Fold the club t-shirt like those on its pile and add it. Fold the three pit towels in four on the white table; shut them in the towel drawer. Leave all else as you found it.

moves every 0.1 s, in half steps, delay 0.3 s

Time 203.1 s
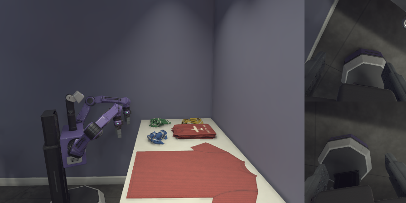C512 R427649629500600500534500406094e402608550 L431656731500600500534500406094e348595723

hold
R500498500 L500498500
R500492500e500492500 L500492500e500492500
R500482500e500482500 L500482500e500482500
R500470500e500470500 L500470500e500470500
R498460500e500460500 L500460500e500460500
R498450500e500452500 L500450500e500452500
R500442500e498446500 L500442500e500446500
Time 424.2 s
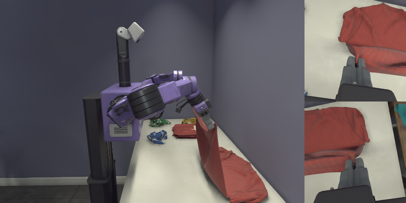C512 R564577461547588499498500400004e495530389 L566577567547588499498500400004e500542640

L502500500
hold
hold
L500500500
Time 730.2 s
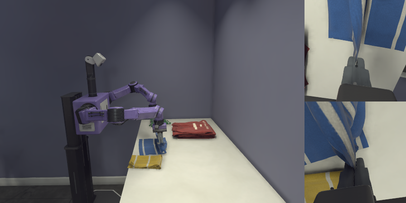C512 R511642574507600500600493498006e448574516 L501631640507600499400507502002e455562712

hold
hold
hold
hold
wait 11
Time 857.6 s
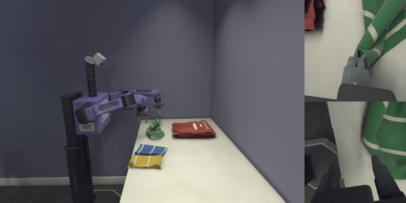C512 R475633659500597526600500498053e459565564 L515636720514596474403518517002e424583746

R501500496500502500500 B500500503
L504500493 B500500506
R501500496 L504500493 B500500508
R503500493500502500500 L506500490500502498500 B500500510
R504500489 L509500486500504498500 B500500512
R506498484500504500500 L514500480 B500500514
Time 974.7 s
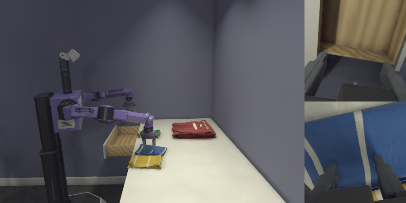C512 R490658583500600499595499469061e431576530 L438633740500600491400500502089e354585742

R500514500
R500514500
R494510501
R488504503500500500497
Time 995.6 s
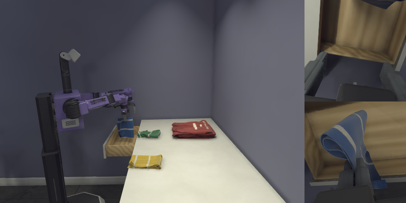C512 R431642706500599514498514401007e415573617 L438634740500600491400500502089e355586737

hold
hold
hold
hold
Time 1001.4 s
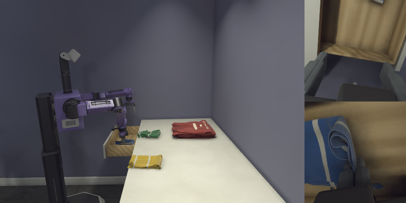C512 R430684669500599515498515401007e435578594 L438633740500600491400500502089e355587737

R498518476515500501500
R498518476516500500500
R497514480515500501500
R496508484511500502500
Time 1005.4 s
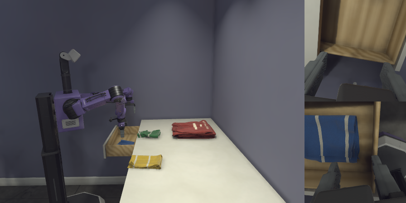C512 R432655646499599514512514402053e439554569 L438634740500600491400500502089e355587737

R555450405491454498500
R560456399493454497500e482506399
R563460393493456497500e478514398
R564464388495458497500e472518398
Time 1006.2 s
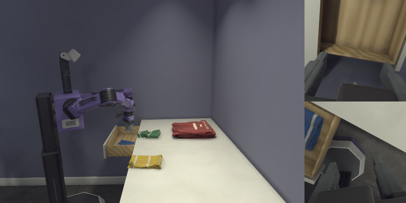C512 R452635613497600505562506421057e435552536 L438634740500600491400500502089e355587737

R564482382493458496500
R560486383493456496500
R559494383495458495500
R560500381494462493500
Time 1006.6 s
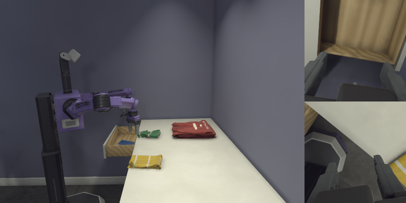C512 R463631594499600503578503438060e429556521 L438633740500600491400500502089e355587737

R559504377496464491500
R559508377496464491500
R557516375495462489500
R552522381495462489500
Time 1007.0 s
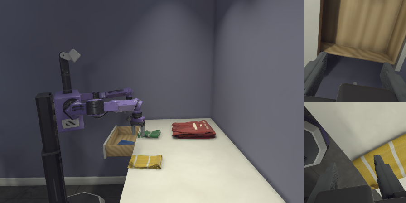C512 R473630575502600500591499458060e422561510 L438633740500600491400500502089e355587737

R540526402496466491500
R528524428496474493500
R515516457
R508508480
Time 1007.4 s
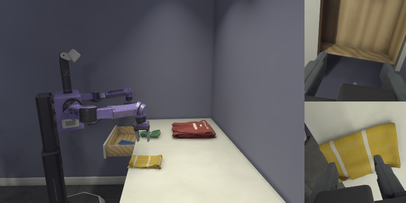C512 R482632555508600500597493478060e415568502 L438633740500600491400500502089e355587737

R503502493498498499500
hold
hold
R500518502500500502500
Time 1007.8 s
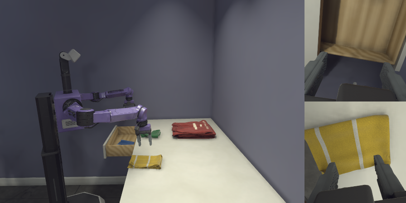C512 R485634548510599499599490487060e411572500 L438633740500600491400500502089e355587737

R501536504501500504500
R499562506502500508500
R500580508500500510500e527502518
R500592510500500510500e533502525
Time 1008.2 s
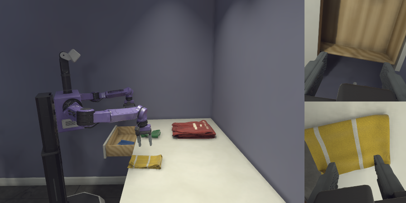C512 R485635548510599499599490488060e412572500 L438633740500600491400500502089e355587737

R500592510500500510500
R500576508502500508500
R499556504501500506500
R501536504
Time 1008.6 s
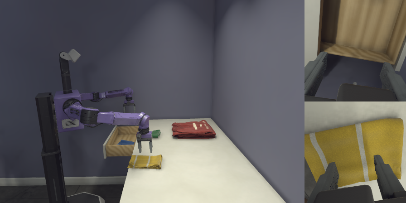C512 R485649549504600499599496488060e416571503 L438633740500600492400500502089e355587737

R500522502
R500516500
R500514500
R500512500
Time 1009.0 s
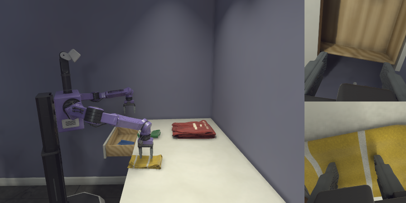C512 R485658550500600500599499488060e420571507 L438633740500600492400500502089e355586737

R500512500
R500512500
R500512500
R500510510
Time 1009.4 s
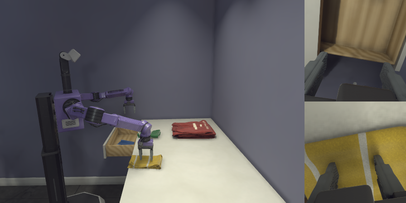C512 R485661550500600500599499488060e421572508 L438633740500600491400500502089e355586737

R499506523
R499502537
R498502550
R499502558
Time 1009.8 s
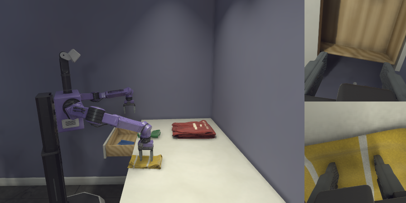C512 R485663551501600500599499488060e422572508 L438633740500600491400500502089e355586737

R498502560
R498502560
R498502560
R498502560
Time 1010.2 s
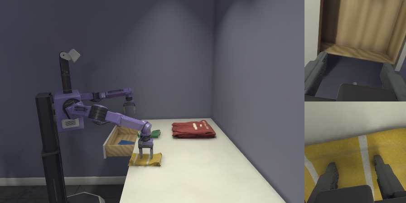C512 R485663558501600499599499488060e425571512 L438633740500600492400500502089e355586737

R496502561e522498532
R496502561
R496502561
R496502561
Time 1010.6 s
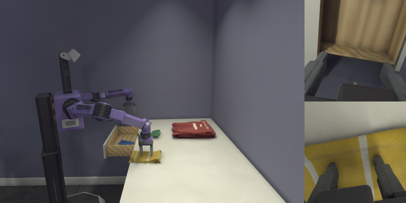C512 R485663568501600499599499488060e429569518 L438633740500600492400500502089e355586737

R496502561
R494502561
R490502560
R487502559
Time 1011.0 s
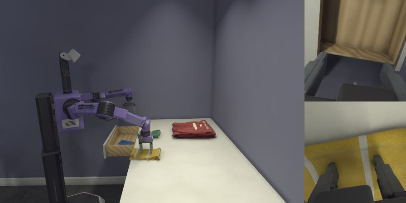C512 R484663578501600499599499488060e433568523 L438633740500600492400500502089e355587737

R483502558e513500530
R476502553
R468502549
R468502538
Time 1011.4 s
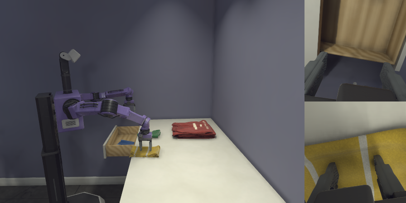C512 R483663588501600499599499488060e436567530 L438633740500600492400500502089e355587737

R473502525
R483502514
hold
hold
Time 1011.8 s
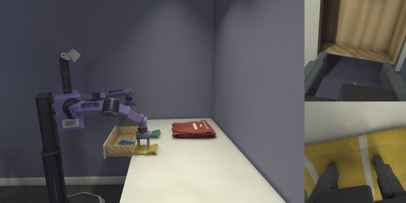C512 R478663595501600499599499488060e438567534 L438633740500600491400500502089e355587737

hold
hold
hold
hold
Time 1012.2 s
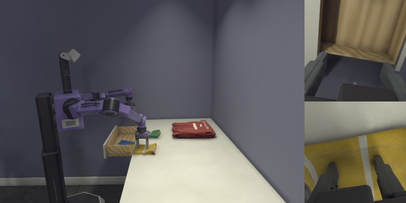C512 R477663596501600500599499488060e438566535 L438633740500600491400500502089e355587737

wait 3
R494502499
R490500500500500500503
R488482501501498494503
R488464501499496486503
R487454497496498474500
R480456492496498464504e480474468
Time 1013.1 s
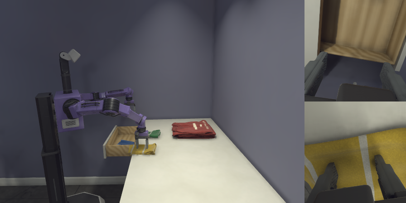C512 R476663597501600500599499488063e438566534 L438633740500600491400500502089e355587737

R466460487495500460500
R453462484496500458504
R443466485496500456500
R437470484496500456503
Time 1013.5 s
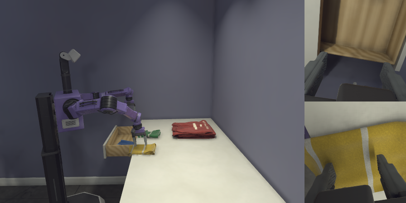C512 R473656596516599498598484489069e436561530 L438633740500600491400500502089e355587737

R440476490496500456500e491492490
R447482492496500456500
R456492496496500456500
R460498497494500456505
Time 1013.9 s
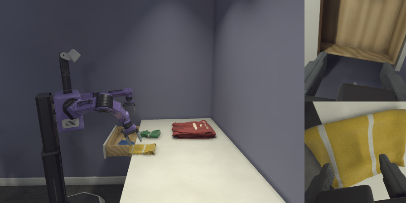C512 R465651593537593496592463490076e431558524 L438633740500600491400500502089e355587737

R463502499496500456500
R463504501496500456500
R465508500496500456500
R469510501496500456504e540544589
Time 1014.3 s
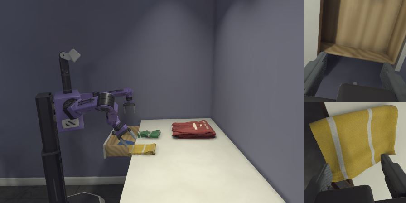C512 R457649592560580493580440492081e433557527 L438633740500600491400500502089e355586737

R476516502496500456500
R482524500496500456500
R486544501496500456500
R486562503496498458500e509616590
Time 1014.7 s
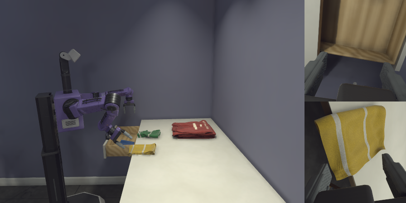C512 R451650592578562491562422494085e439561541 L438633740500600492400500502089e355586737

R489566505498498466500e501596590
R491556504498498474500e495568583
R495534503e494536559
hold
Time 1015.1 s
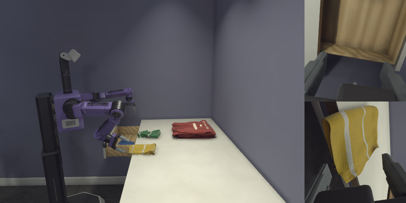C512 R449658592592538489538407496085e443576556 L438633740500600492400500502089e355587737

hold
R500502500
hold
hold
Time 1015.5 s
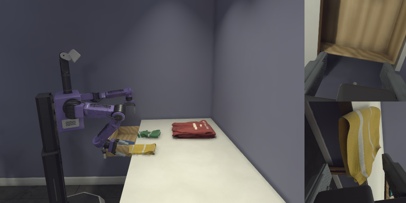C512 R448663592595529489529404497085e443585567 L438634740500600491400500502089e355587737

R506506499501500498500e498500511
R514512497501500494500e497502521
R528512495500500492500e496496528
R540510495498500492500
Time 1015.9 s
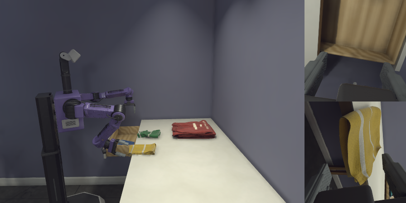C512 R448664592595529489529404497085e442585567 L438633740500600491400500502089e355587737

R548504495498500492500
R548502495499500494500
R542500496
R532498496
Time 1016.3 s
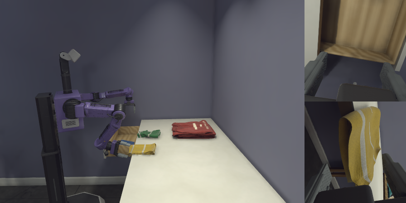C512 R453666592596525489525403497085e442585571 L438634740500600491400500502089e355587737

R520494497500500498500
R510488498
R504480499
R502476500500500500493
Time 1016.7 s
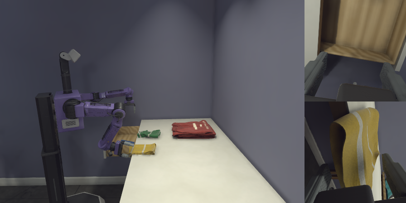C512 R459666591597523489523403498085e442582571 L438633740500600491400500502089e355587737

R498472500
R496472501500500500491
R494472501e503480487
R496472501500500500489
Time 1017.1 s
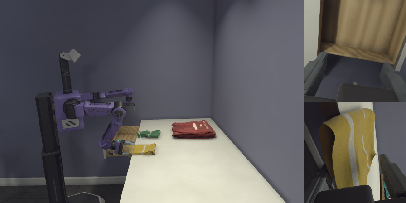C512 R460663591597522489522403498078e443580570 L438633740500600491400500502089e355587737

R498470500
R502472500500500500497
R502476500
R504482499500500500497
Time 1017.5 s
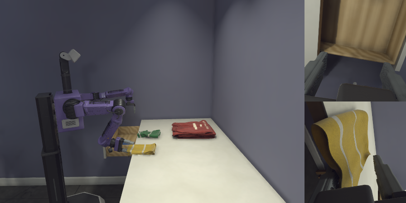C512 R459658591597523489523403498058e443576568 L438633740500600491400500502089e355587737

R508490498
R514498499
R518502498
R520502497
